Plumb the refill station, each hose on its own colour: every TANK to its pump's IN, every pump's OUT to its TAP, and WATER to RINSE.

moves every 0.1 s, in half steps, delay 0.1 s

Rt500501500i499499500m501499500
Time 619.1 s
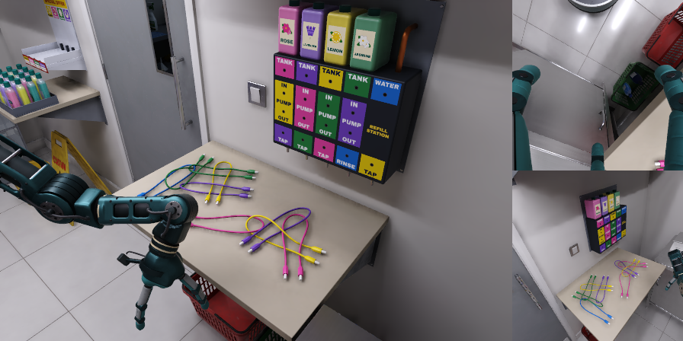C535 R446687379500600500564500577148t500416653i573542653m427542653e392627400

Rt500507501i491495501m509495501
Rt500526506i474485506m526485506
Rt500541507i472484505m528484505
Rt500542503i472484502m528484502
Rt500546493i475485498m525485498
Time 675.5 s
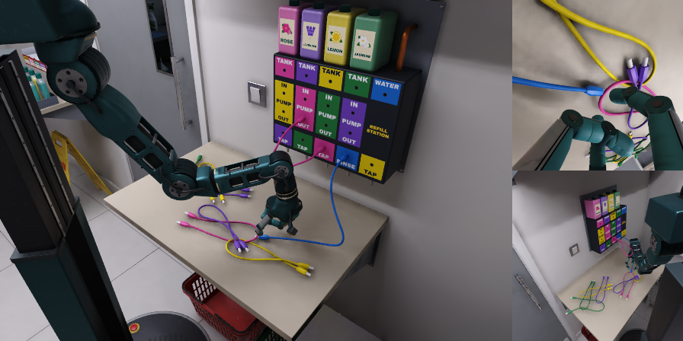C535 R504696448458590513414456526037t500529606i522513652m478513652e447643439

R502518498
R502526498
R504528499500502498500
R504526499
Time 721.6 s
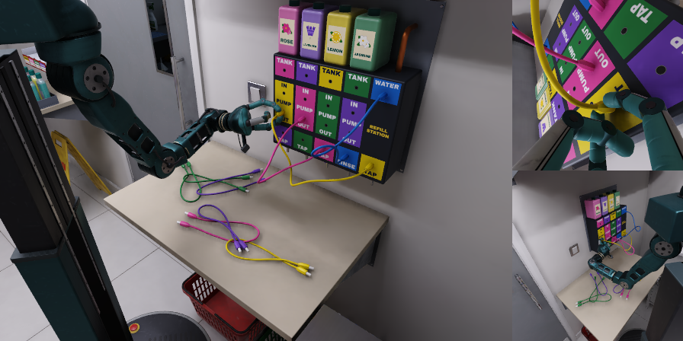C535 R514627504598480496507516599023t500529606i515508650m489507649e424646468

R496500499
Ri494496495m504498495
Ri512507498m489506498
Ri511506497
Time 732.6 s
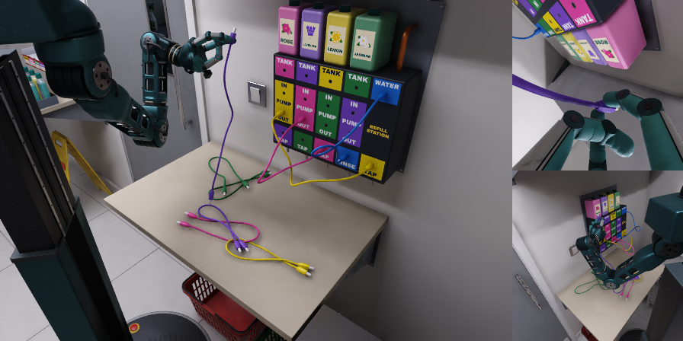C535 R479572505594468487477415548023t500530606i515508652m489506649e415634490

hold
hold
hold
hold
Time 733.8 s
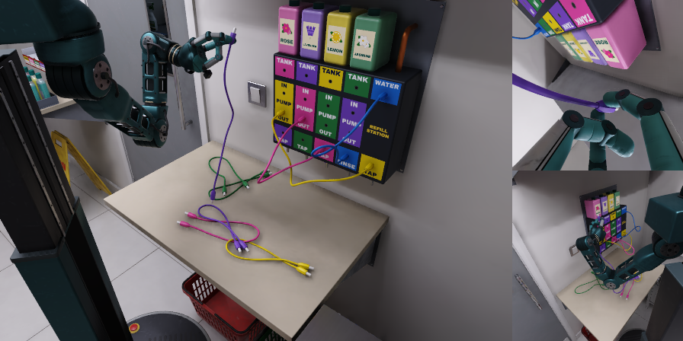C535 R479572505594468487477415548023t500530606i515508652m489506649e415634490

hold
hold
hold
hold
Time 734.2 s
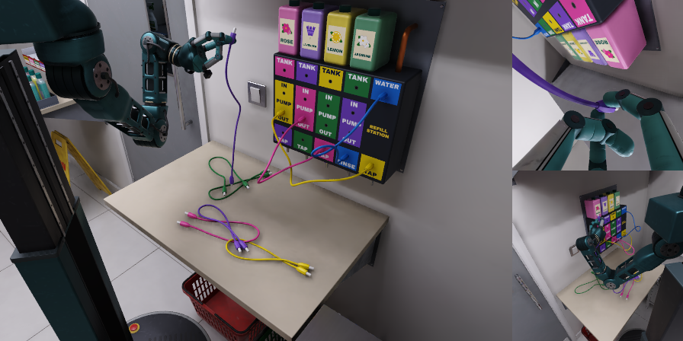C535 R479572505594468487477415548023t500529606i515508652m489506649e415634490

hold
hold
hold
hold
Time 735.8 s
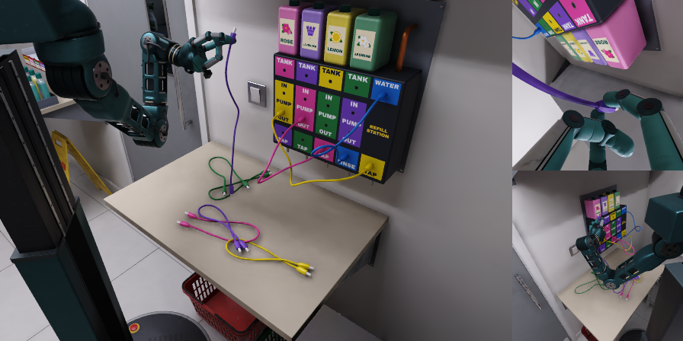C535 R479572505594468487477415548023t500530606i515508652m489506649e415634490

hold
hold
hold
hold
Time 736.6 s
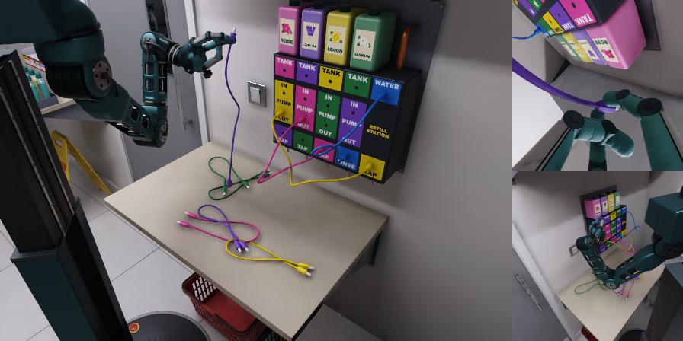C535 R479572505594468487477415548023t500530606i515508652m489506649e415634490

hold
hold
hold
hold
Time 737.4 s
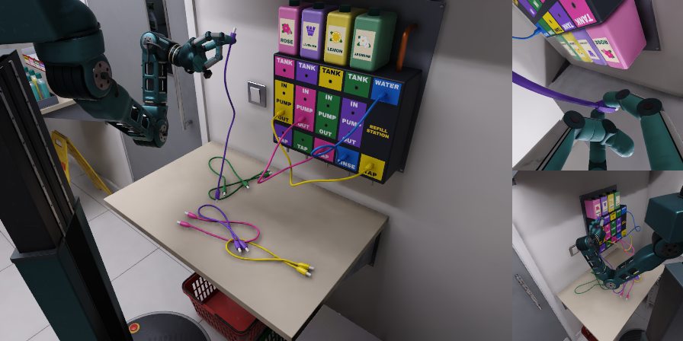C535 R479572505594468487477415548023t500530606i515508652m489506649e415634490

hold
hold
hold
hold
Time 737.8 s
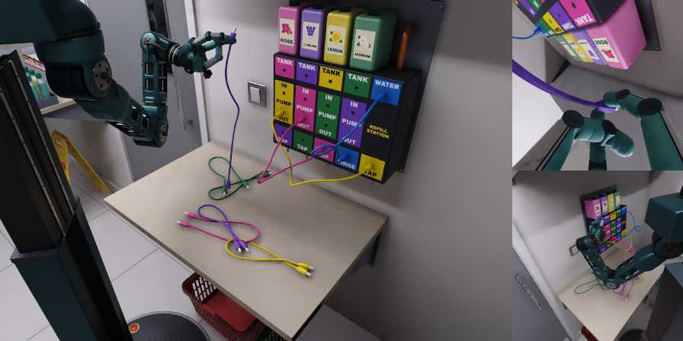C535 R479572505594468487477415548023t500530606i515508652m489506649e415634490

hold
hold
hold
hold
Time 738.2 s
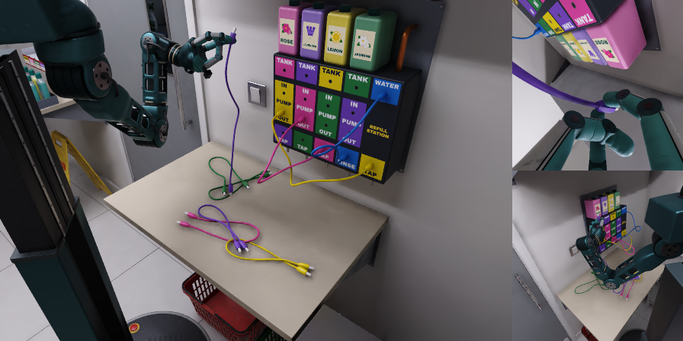C535 R479572505594468487477415548023t500529606i515508652m489506649e415634490

hold
hold
hold
hold
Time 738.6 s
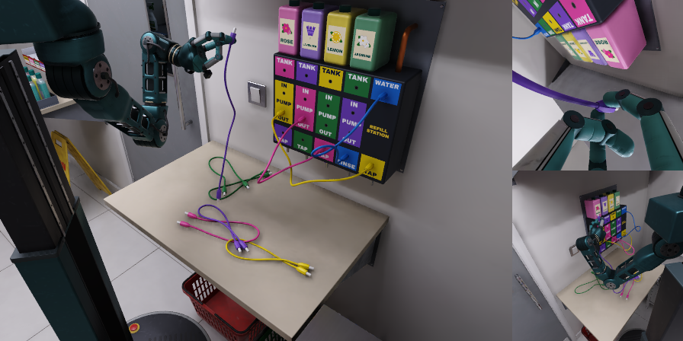C535 R479572505594468487477415548023t500530606i515508652m489506649e415634490

hold
hold
hold
hold
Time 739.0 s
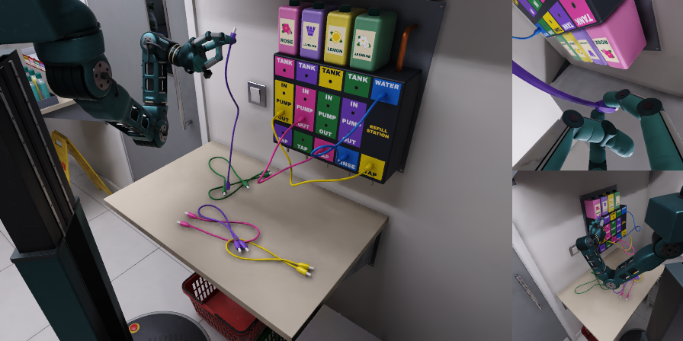C535 R479572505594468487477415548023t500529606i515508652m489506649e415634490

hold
hold
hold
hold
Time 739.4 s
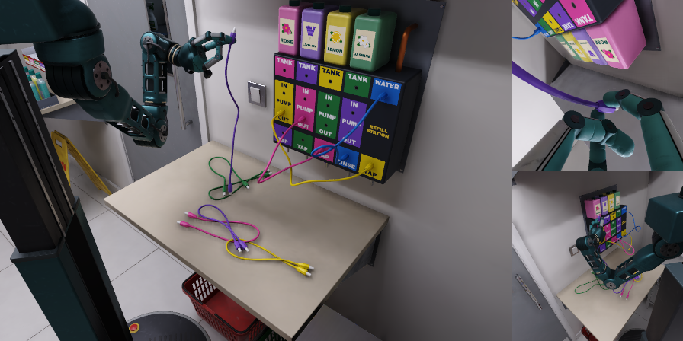C535 R479572505594468487477415548023t500530606i515508652m489506649e415634490

hold
hold
hold
hold
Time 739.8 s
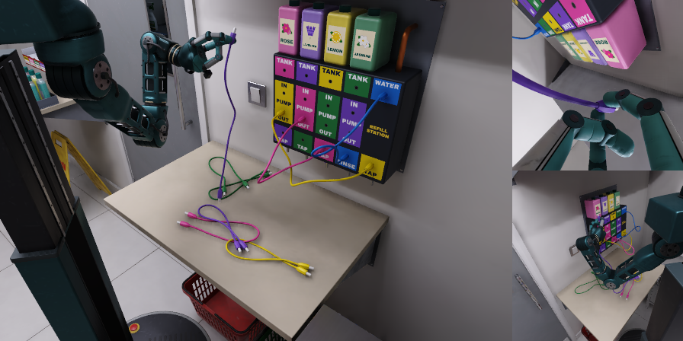C535 R479572505594468487477415548023t500530606i515508652m489506649e415634490

hold
hold
hold
hold
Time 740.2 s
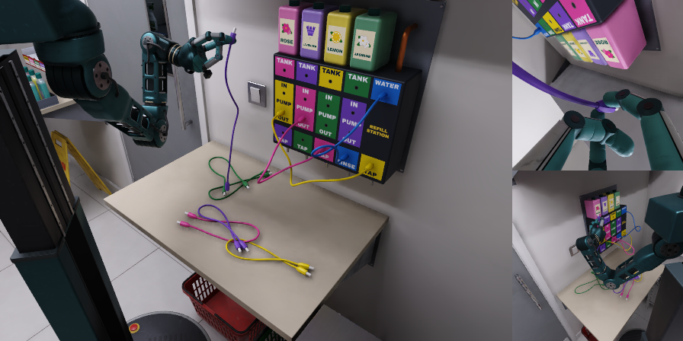C535 R479572505594468487477415548023t500529606i515508652m489506649e415634490

hold
hold
hold
hold
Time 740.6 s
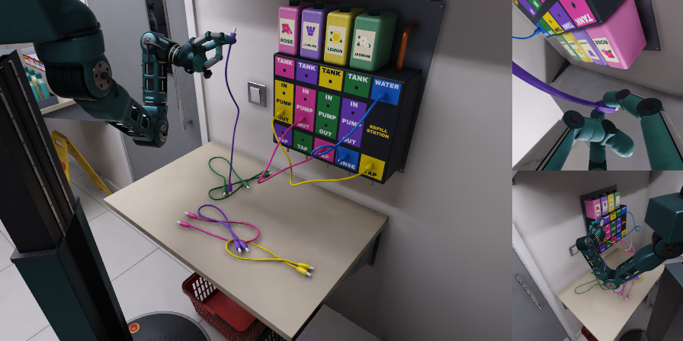C535 R479572505594468487477415548023t500530606i515508652m489506649e415634490

hold
hold
hold
hold
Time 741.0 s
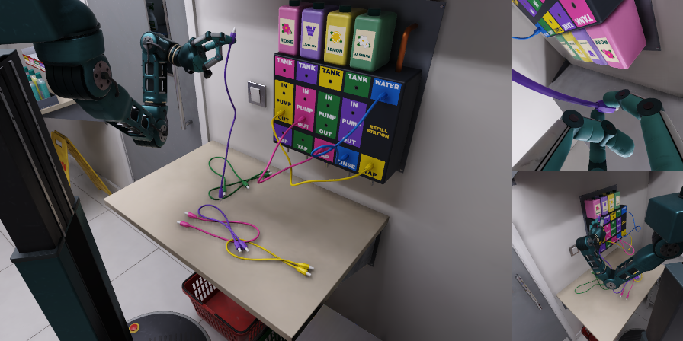C535 R479572505594468487477415548023t500529606i515508652m489506649e415634490

hold
hold
hold
hold
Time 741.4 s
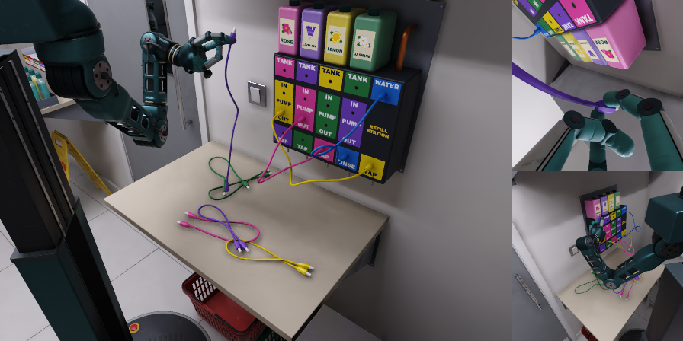C535 R479572505594468487477415548023t500530606i515508652m489506649e415634490

hold
hold
hold
hold
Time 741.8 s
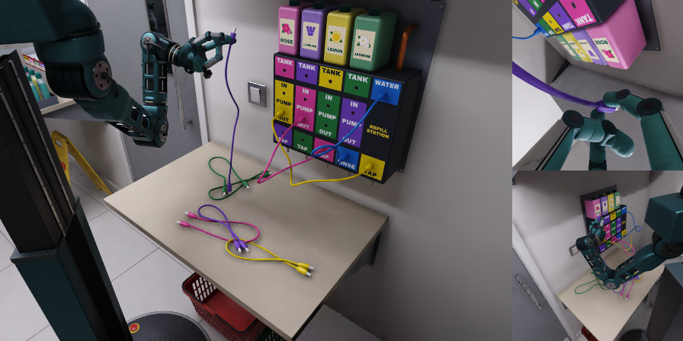C535 R479572505594468487477415548023t500530606i515508652m489506649e415634490

hold
hold
hold
hold
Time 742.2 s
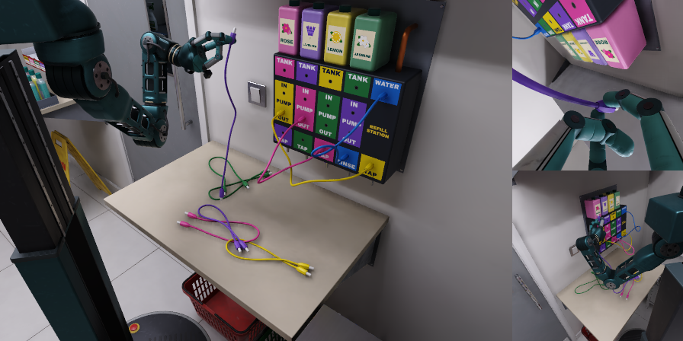C535 R479572505594468487477415548023t500529606i515508652m489506649e415634490

hold
hold
hold
hold
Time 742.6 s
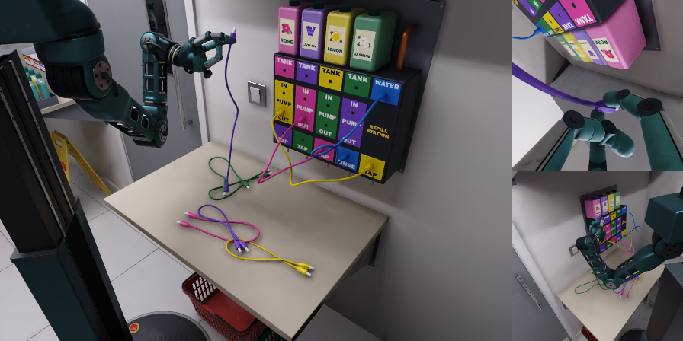C535 R479572505594468487477415548023t500530606i515508652m489506649e415634490

hold
hold
hold
hold
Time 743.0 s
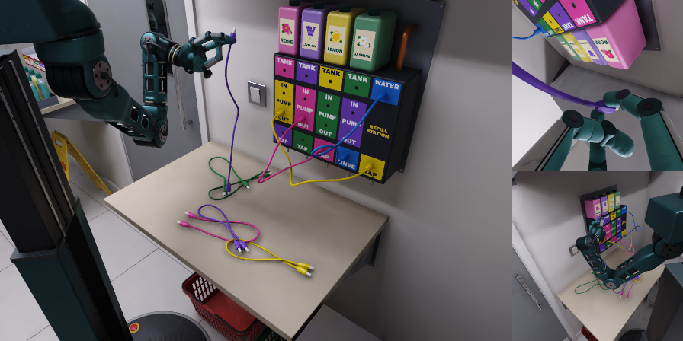C535 R479572505594468487477415548023t500529606i515508652m489506649e415634490

hold
hold
hold
hold
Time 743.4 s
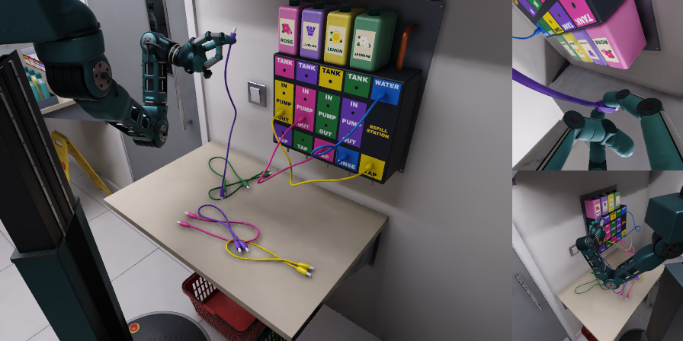C535 R479572505594468487477415548023t500530606i515508652m489506649e415634490

hold
hold
hold
hold
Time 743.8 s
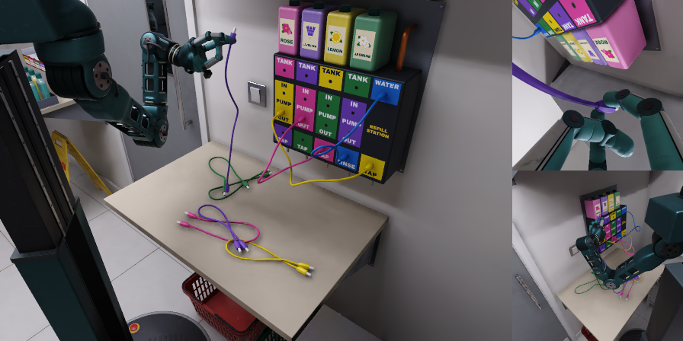C535 R479572505594468487477415548023t500530606i515508652m489506649e415634490

hold
hold
hold
hold
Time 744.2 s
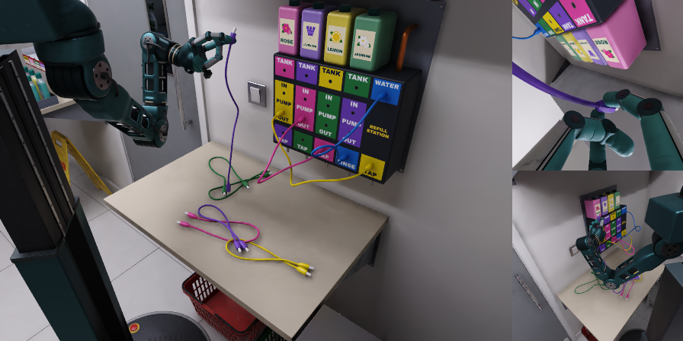C535 R479572505594468487477415548023t500529606i515508652m489506649e415634490

hold
hold
hold
hold
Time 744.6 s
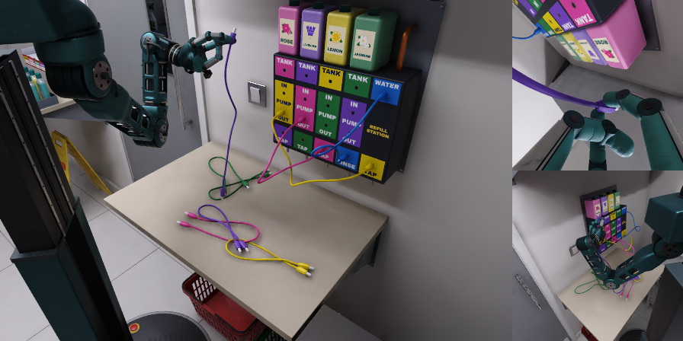C535 R479572505594468487477415548023t500530606i515508652m489506649e415634490

hold
hold
hold
hold
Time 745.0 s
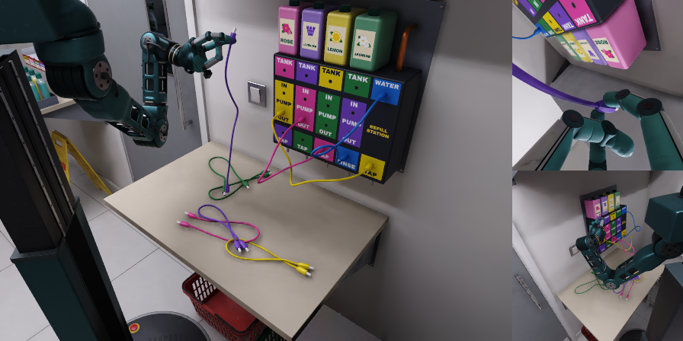C535 R479572505594468487477415548023t500529606i515508652m489506649e415634490

hold
hold
hold
hold
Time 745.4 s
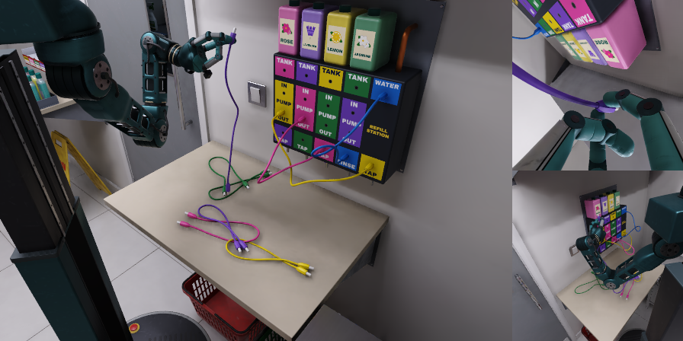C535 R479572505594468487477415548023t500530606i515508652m489506649e415634490

hold
hold
hold
hold
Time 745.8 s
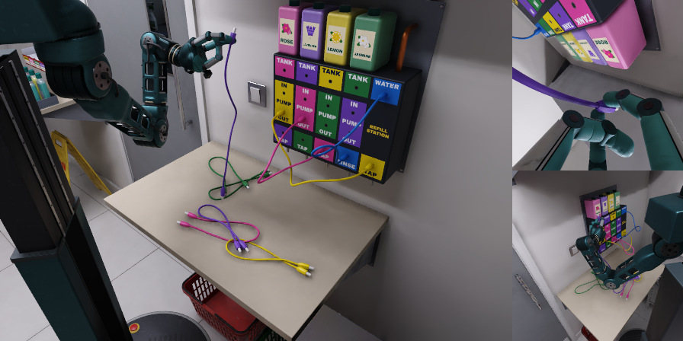C535 R479572505594468487477415548023t500530606i515508652m489506649e415634490

hold
hold
hold
hold
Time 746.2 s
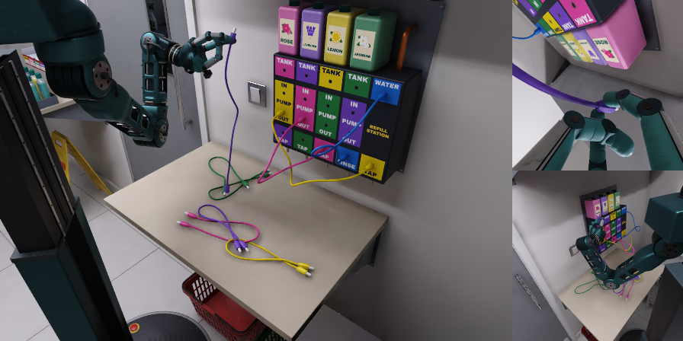C535 R479572505594468487477415548023t500529606i515508652m489506649e415634490

hold
hold
hold
hold
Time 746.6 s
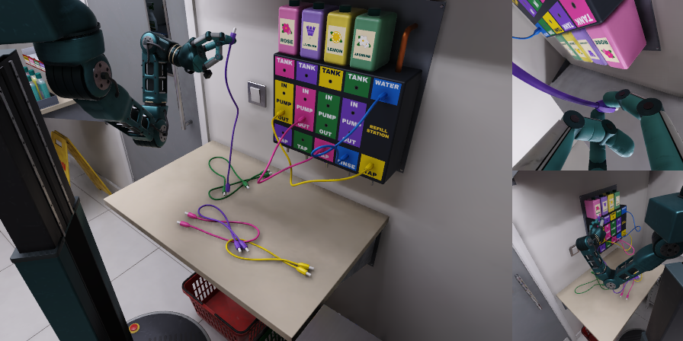C535 R479572505594468487477415548023t500530606i515508652m489506649e415634490

hold
hold
hold
hold
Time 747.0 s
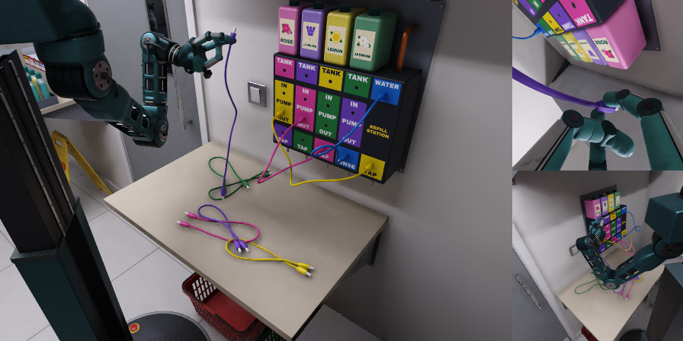C535 R479572505594468487477415548023t500529606i515508652m489506649e415634490

hold
hold
hold
hold
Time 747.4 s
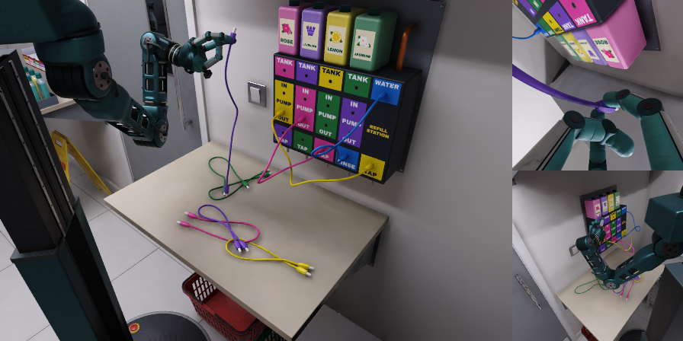C535 R479572505594468487477415548023t500530606i515508652m489506649e415634490

hold
hold
hold
hold
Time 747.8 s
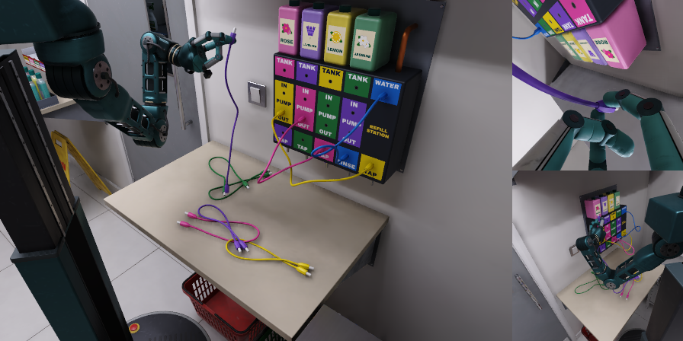C535 R479572505594468487477415548023t500530606i515508652m489506649e415634490

hold
hold
hold
R509496488499504496500
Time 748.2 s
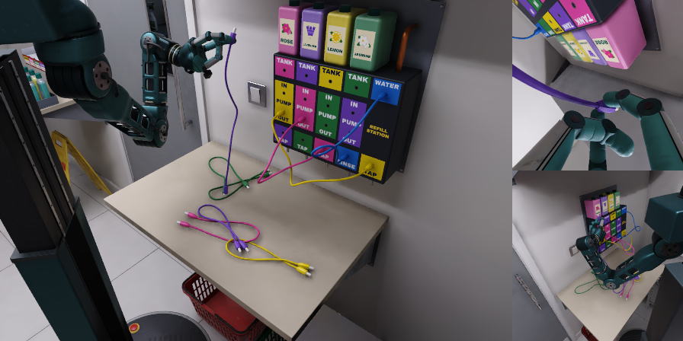C535 R479572505594468487477415548023t500529606i515508652m489506649e415634490

R521494470498510491500
R537488440495520483500
R549482414491528474500
R558478392484534468500
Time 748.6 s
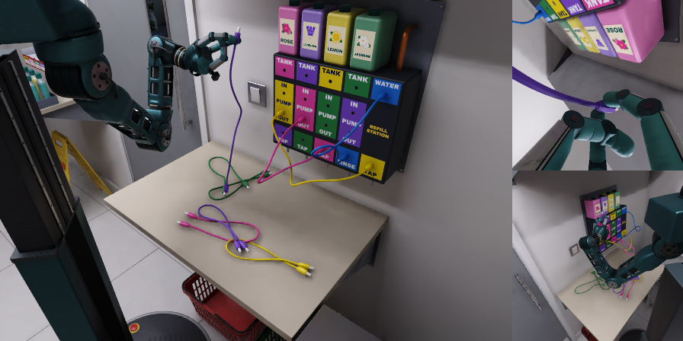C535 R484570497589459479475419552023t500530606i515508652m489506649e418636487

R560478380476536468500
R561484376469536473500
R561492374462534478500
R570508382457530493500
